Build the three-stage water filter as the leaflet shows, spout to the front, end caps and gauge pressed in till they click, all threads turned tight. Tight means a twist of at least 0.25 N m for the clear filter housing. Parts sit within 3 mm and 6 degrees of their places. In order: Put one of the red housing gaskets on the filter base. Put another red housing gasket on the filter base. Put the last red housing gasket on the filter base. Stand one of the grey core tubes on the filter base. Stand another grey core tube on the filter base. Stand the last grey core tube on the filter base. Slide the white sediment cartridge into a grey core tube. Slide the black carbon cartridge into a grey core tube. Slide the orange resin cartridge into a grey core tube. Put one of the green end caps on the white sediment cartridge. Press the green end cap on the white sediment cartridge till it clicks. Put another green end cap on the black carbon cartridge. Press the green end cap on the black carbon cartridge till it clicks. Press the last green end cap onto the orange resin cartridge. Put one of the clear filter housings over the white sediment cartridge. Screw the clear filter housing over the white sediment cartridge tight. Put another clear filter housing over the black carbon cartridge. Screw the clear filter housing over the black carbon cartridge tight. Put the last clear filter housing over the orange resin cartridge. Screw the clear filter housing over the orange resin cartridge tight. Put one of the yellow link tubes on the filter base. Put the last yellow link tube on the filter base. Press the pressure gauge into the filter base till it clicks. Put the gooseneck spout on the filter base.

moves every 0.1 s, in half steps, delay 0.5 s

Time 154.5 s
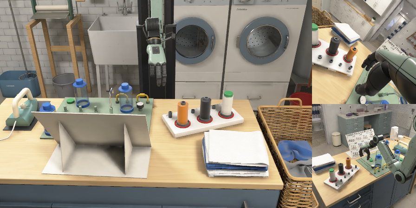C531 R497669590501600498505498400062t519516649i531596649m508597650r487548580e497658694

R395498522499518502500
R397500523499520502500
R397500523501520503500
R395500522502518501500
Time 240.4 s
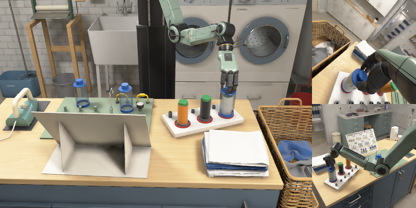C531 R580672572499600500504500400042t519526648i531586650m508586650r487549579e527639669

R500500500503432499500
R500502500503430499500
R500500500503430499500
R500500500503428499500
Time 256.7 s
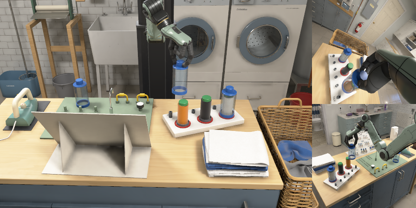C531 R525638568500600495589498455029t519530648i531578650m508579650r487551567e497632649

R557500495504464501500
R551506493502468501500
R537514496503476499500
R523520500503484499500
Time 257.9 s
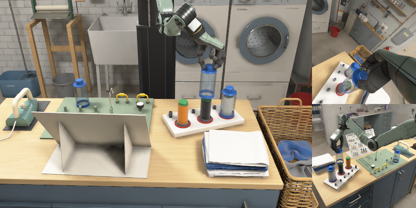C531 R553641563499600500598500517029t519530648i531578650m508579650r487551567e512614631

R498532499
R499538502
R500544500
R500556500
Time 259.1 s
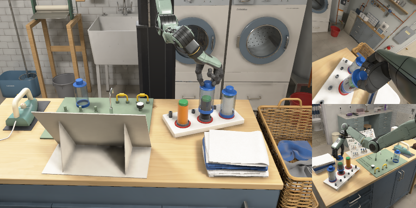C531 R553662562501600503598498517029t519530648i531578650m508578650r487551567e510617634

hold
hold
hold
hold
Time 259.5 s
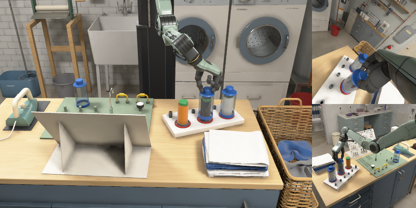C531 R553669562501600503598498517029t519530648i531578650m508578650r487551567e510618635

R499500497
R499502497
R498502499
R500502500
R500504500
R500504500
R501502503
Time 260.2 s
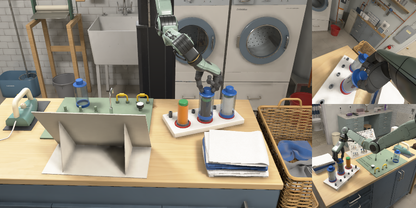C531 R553669562501600502598498517029t519530648i531578650m508578650r487551567e510618635

R501502503497500501500
hold
hold
hold
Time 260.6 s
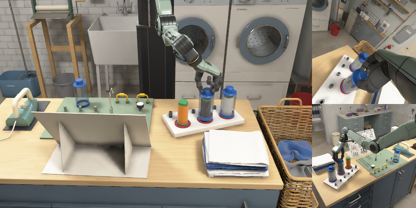C531 R553670562501600502598498517029t519530648i531578650m508578650r487551567e510618635

hold
hold
R500500500500530500500t500517496m500492497
R500500500500558500500t500515496i499491497m500493497
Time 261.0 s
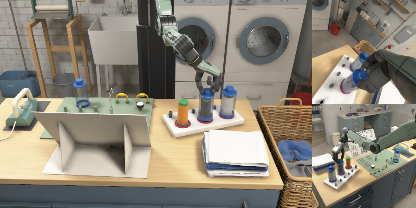C531 R553670562501600502598499517029t520530648i531579650m508579650r487551567e510619636

R500500500499572502500t500515497
R500502500501578503500t501514497
R500500500500578500500i498492498
R500500500500574500500t502514497m500493498
R500500500499572502500
R500500500499572502500
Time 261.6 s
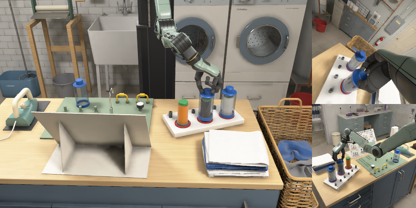C531 R553670562501600502599499489029t518530648i531578650m508579650r487551567e509625642

R500500500499570502500
R500500500499568502500
R500500500499566502500
R500500500501566503500
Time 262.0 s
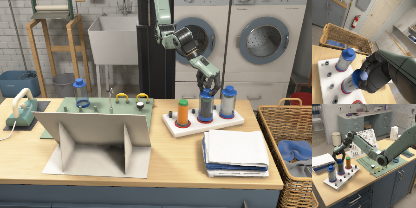C531 R553671562501600502577501436030t518530648i531578650m508579650r487551567e509636656

R499500502501568503500
R502500501501570503500
R502500501502572501500
R501500503502574501500t503514497i499493498
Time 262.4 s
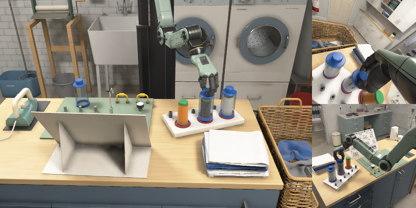C531 R553671562501600501534501406030t518530648i531578650m508579650r487551567e512640665

R502502501501576503500
R502502501503576503500
R502500501503578503500
R502502501504578501500
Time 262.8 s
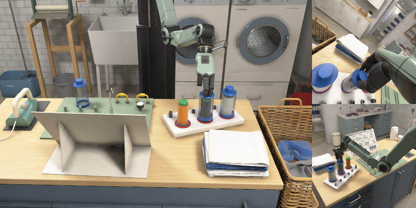C531 R553671562501600501482502402030t518530648i531578650m508579650r487551567e518640666

R502502501504576501500
R502500501504572501500
R502500501502566501500
R502500501502546501500
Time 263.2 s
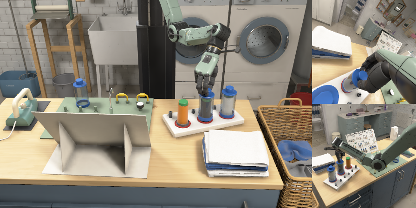C531 R553671562501600501431501428030t518530648i531578650m508579650r487551567e527634660

hold
R502500501503504499500t504514497
hold
Rt504513498m499494498
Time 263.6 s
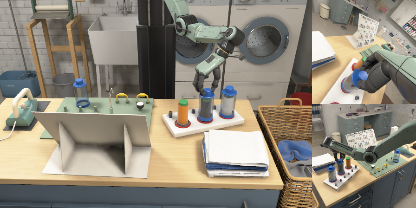C531 R553671562501600501403501476030t518530648i531578650m508579650r487551567e536622648

R503502499502498501500t501506499i500497499m500497499
Rt499500500i500499500m501500500
R502500501500496500500t499499500i500501500m500501500
R500500500498496499500
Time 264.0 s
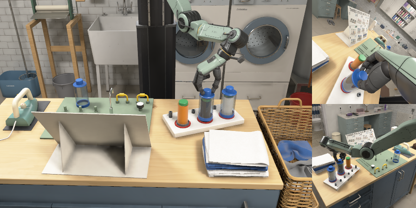C531 R553671562501600501400501491030t519530648i531578650m508579650r487551567e539615643

R500500500497496501500t500499500i500501500m500501500
R500500500497494501500t500498500i500501500m500502500
R500500500500476500500t500495500i500506500m500506500r500499502
R499500502500452500500t500496500m500507499r500498506
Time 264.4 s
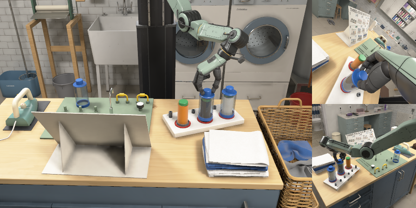C531 R553671562500600501400500490032t519529649i531580650m509580650r487551567e539615642

R499500502500434500500t501499500m500504500r500499506
R499500502500424500500m500501500r500499507
R497500501500420500500r500499506
R498502499498420499500m500499500r500499505
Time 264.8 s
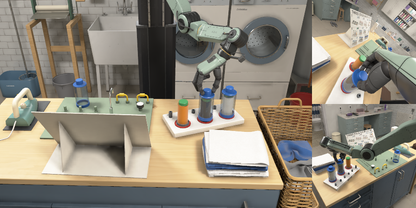C531 R553671562500600500401500484036t519527649i531581650m508582650r487551568e539617644

R498502499498422499500
R498500499498426499500
R500500500501428498500
R500500500501428498500
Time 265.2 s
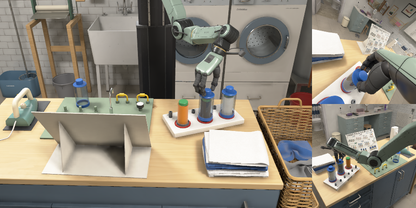C531 R553671562500600501422500438043t519525649i531586650m508587650r487549576e532629655

R498500499499430497500
R498500499499430497500
R498502499501430498500
R498500499501432498500
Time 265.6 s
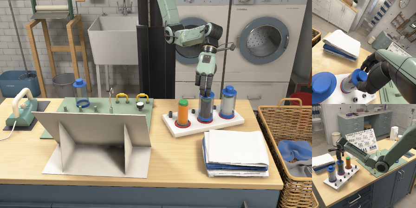C531 R553671562499600500470500405042t519525649i531586650m508587650r487548579e522638665

R498500499501432498500
R500500500501430498500
R500500500501430498500
R499500497503428499500
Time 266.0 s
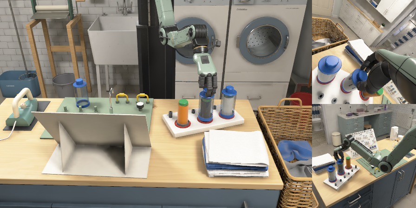C531 R553671562499600500523500403042t519525649i531586650m508587650r487548579e515641667

R499500497503426499500
R498500499503424499500
R498500499503424499500
R500498500503428499500
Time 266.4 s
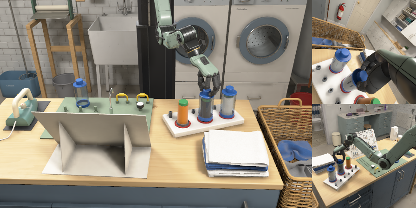C531 R553671562499600499569500428042t519525649i531586650m508587650r487548579e511639662

R500498500503430499500
R500498500503434499500
R500498500502442501500
R500498500500450500500
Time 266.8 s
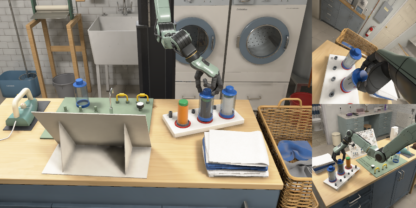C531 R553671562499600499597501477042t519525649i531586650m508587650r487548579e509632650

R500498500500458500500
R500498500502476501500
hold
R500498500500500500500
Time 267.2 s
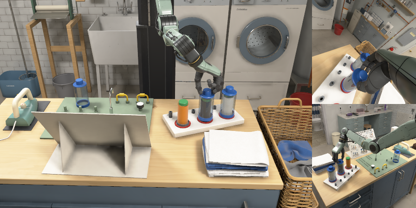C531 R553671562500600500596500528042t519525649i531586650m508587650r487548579e511618635

hold
hold
R500502500500502500500t500503500i500497500m500497500
Rt500505500i500495500m500495500
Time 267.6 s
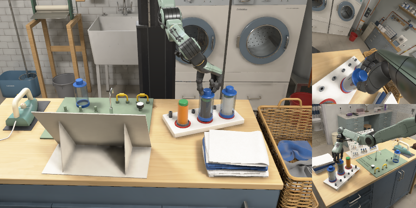C531 R553671562500600500586500551042t519525649i531586650m508587650r487548579e514606626

R499500502500504500500t500505500i500495500m500495500
Rt500504500i500495500m500495500
R500500500500504500500t500499500i500495500m500495500
R500500500500508500500t501502499i499499499m500499499
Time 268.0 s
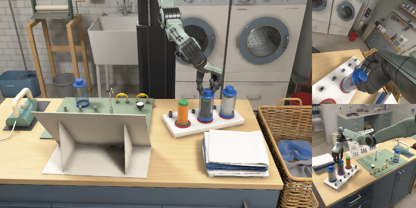C531 R553671562500600500586500551042t519525649i531586650m508586650r487548579e514606626

R498500499500526500500t501508498i499497499m500497498r500500498
R498500499500544500500t502514497i499496499m500495498r500500496
R498500499500556500500t502515497i499494499m500494498
R500500500500564500500i499493498r500500497
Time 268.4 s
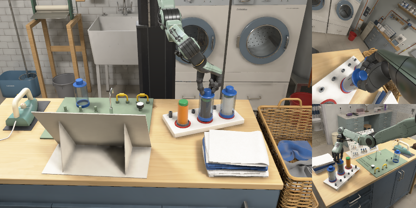C531 R553671562500600500587500549032t519529649i531581650m508581650r487548579e514607627

R499500502500570500500t501513497m499493498r500500497
R500500500498574499500r500500497
R500500500498576499500r500501497
R500500500500576500500r500501497
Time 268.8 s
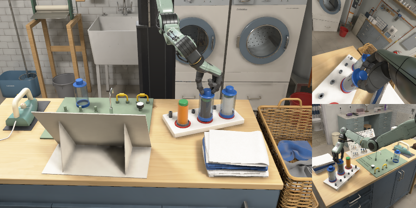C531 R553671562500600500596500526030t519531648i531581650m508580650r487549576e512615632

R500500500500574500500
R500500500500572500500r500501497
R502500501499570502500
R500500500499570502500
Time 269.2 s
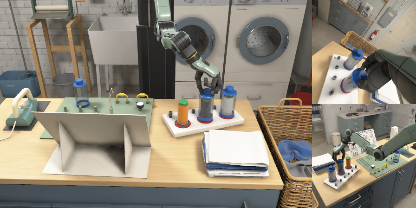C531 R553671562500600500596500473030t519531648i531580650m508580650r487549573e509629646

R500500500498570499500r500501499
R500500500498568499500
R500500500499568502500
R501500498501570503500
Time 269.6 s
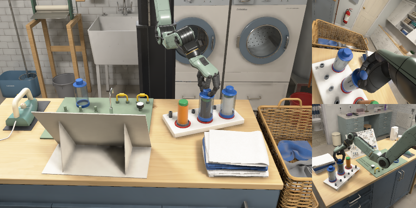C531 R553671562500600501567500425030t519531648i531580650m508580650r487550569e510638660

R501500498500570500500
R500500500500570500500
R500500500499572502500
R501500498501574503500
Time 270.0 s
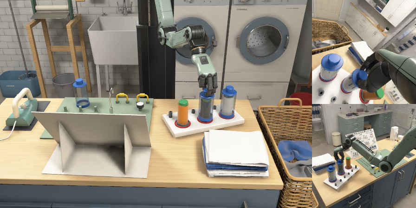C531 R553671562501600500520500402030t519531648i531580650m507580650r487551568e513641667

R501500498502576501500
R501500498502578501500
R501500498502580501500
R500500500502578501500
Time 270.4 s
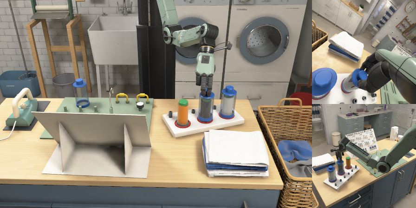C531 R553671562501600500467500406030t519531648i531580650m507579650r487551568e520640666

R500500500502574501500
R498500499502566501500
R498498499502542501500
hold
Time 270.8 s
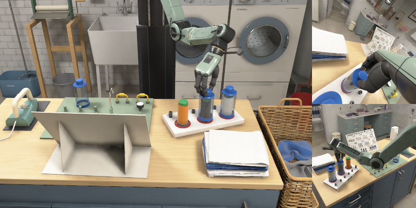C531 R553671562501600500420500440030t518531648i531580649m507580650r487551568e530632658

hold
Rt503511498i499495499m500495498
R498500499501496498500t501504499i500498499m500498499
Rt499500500i500501500m500501500
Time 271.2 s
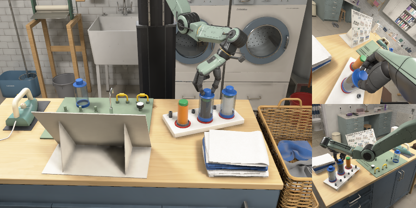C531 R553671562500600499401500488030t518531648i531580649m507580650r487551568e538618645

R500500500500496500500t499500500
Rt499500500i500501500m500501500
R500500500500492500500t500500499i500501500m500501500
R500500500500468500500t500498500i500503500m500503500
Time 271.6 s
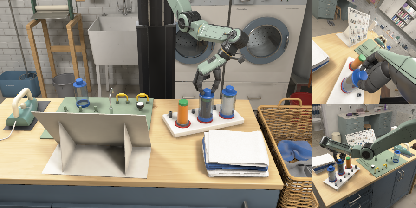C531 R553671562500600500400500490030t518530648i531580650m507580650r487551568e539616643

R499502502500444500500t500496500i500504500m500504500
R499500504500430500500
R499500502500424500500t501499500i500502500m500503500r500498504
R498500499500422500500t502500500r500497507
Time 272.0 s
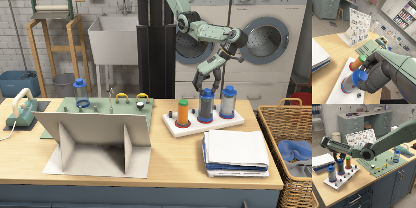C531 R553671562500600500401500487033t517528649i531581649m507581650r487551568e539617644

R498502499500422500500i500501500m501501500r500497508
R500502500498424499500r500499507
R500500500498424499500
R499500502499428497500r500501503
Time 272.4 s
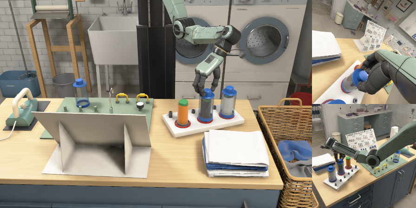C531 R553671562500600500416500446041t517525648i531585649m507585650r487551568e534627653

R499500502499430497500
R498502499501432498500r500500501
R499502497501432498500
R501500498501432498500
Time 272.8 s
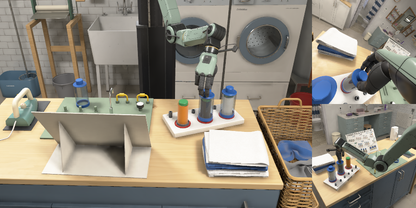C531 R553671562499600500460500408042t519525648i531586649m508587650r487548578e524637663

R500500500501432498500
R498500499501430498500
R498500499501430498500
R500500500501432498500
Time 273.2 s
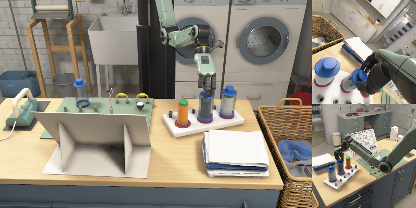C531 R553671562499600500512500401042t519525648i531586649m508587650r487548580e516641668

R501500498503428499500
R501500498503426499500
R498498499503424499500
R498500499503424499500
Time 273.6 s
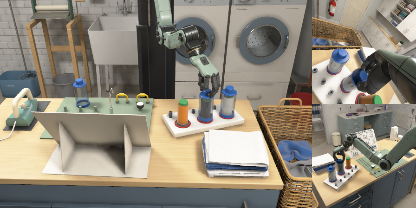C531 R553671562499600499561500421042t519525648i531586649m508587650r487548580e511640664

R500498500503426499500
R500498500503430499500
R500498500503436499500
R500498500502444501500
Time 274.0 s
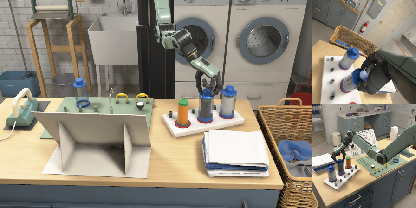C531 R553671562499600499594501465042t519525648i531586649m508587650r487548580e509634653

R500498500502450501500
R500498500500468500500
R500498500500488500500
hold
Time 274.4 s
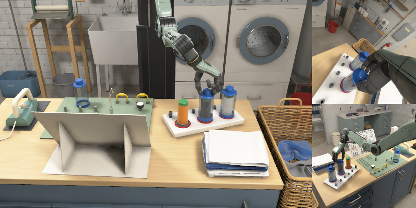C531 R553671562500600499598500519042t519525648i531586649m508587650r487548580e510621638

hold
R500500500500502500500t500501500m500499500
R500500500500504500500t500504500i500497500m500495500
R500500500500504500500t500504500
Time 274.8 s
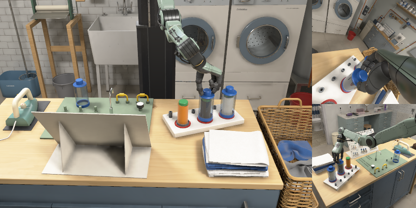C531 R553672562500600500588500548042t519525648i531586649m508587650r487548580e513608627

R500498500500504500500t500504500i500497500m500495500
R500500500500504500500t500503500i500497500m500495500
R500500500500508500500t500503501i500497501m500499500
R500500500500526500500t500499500i500496500
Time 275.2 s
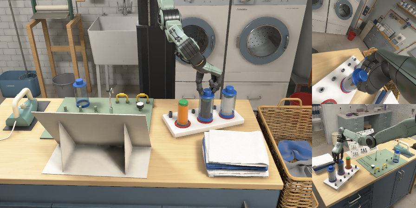C531 R553671562500600500588500547041t519526648i531586649m508586650r487548580e513608627

R500502500500546500500t501502500i499500500m500497499
R499502502500556500500t501508498i499498499m500494498r500500498
R497500501500564500500t502514497i499496499m499492498r500500496
R500500500500572500500t502514497i500495499
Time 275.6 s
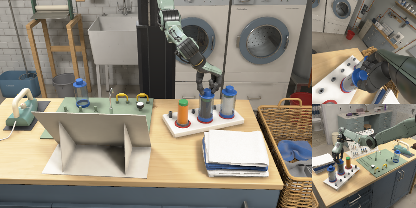C531 R553671562500600500590500544033t519529649i531582650m508581650r487548580e513609628

R500500500500574500500t502514497i500493499m499491498r500500496
R499500502498576499500r500500497
R499500502498576499500t502514497i499494498m500492497r500500497
R500500500500574500500r500501497
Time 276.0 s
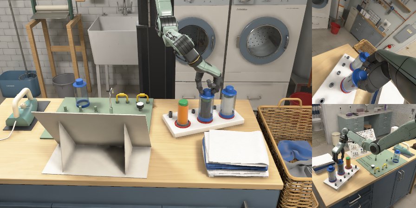C531 R553671562500600500599500511031t519530649i530581650m509580650r487548578e510620636

R500500500500572500500
R502500501497570501500r500501497
R502500501499568502500
R502500501499568502500r500501497
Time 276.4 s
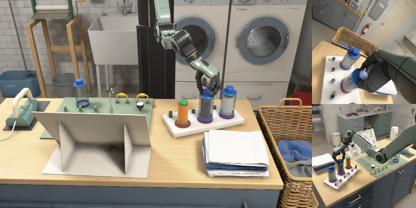C531 R553671562500600500589500455030t519531649i531580650m508579650r487548574e509633651

R500500500499568502500
R500500500500568500500
R502500501500570500500r500501499
R503500499499570502500
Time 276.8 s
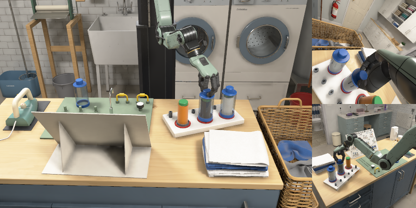C531 R553671562500600500553500415030t519531649i531580649m508579650r487550570e511640663

R503500499499570502500
R501500498501572503500
R501500498501574503500
R501500498501578503500
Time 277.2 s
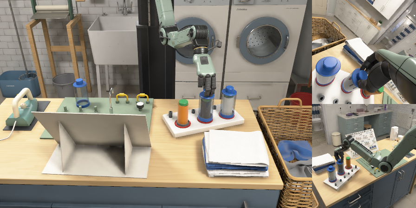C531 R553672562501600500503500400030t519531649i531580649m508579650r487551568e515641668

R501500498501578503500
R501500498502578501500
R501500498502576501500
R501500498502570501500
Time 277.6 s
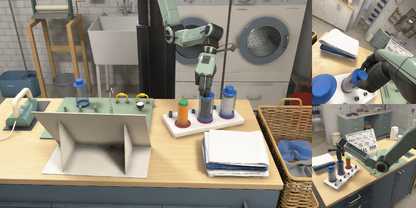C531 R553672562501600500451500413030t519531649i531580649m508579650r487551567e523638665

R501500498502562501500
R499500497502538501500
R499500497504514501500
hold
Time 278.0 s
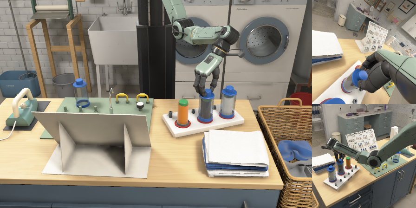C531 R553672562501600499411501455030t518531649i531580649m508579650r487551567e532629654

hold
R499500497500498500500t504512497i499496499m500494498
R500500500500496500500t501505499i500498499m500498499
R500500500502494501500t500499500i500501500m500501500
